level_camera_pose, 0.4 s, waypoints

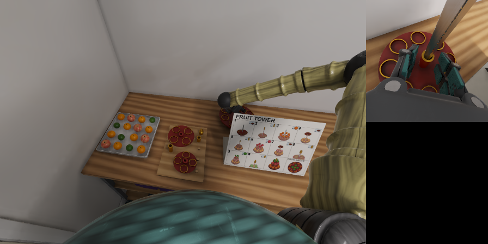R 355 702 696, 58 71 41, 57 0 -82, 48. Base. Head -13 50. Camera 817, 0 76 65, 100 0 0
R589676424558571541557500418048 B500500500 E500500

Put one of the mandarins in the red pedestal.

R573670417555573540560499420048
